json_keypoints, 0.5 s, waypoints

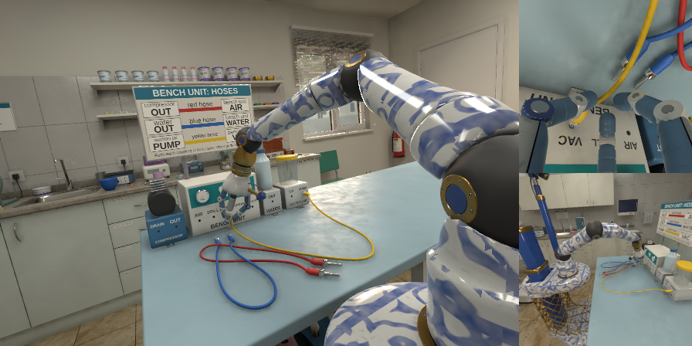R 670 88 59, 31 25 -92, 0 96 27, 18, tips 0 -18 146, 14 10 145, -13 10 145. Base. Camera -29 306 299, 89 -43 -16, -45 -88 -12
{"arm": {"points": [633.5, 57.1, 169.5, 670.5, 69.2, 54.4, 670.4, 105.8, 64.5], "thumb": [0.0, -18.2, 145.8], "index": [13.6, 9.9, 145.1], "middle": [-12.6, 9.8, 145.0]}, "base": [0.0, 0.0, 0.000]}

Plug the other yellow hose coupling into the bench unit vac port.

{"arm": {"points": [651.5, 57.8, 169.6, 688.2, 67.7, 53.8, 688.2, 109.1, 65.3], "thumb": [0.0, -19.5, 146.5], "index": [16.2, 10.2, 146.2], "middle": [-16.8, 9.9, 146.4]}, "base": [-0.1, 0.0, 0.000]}
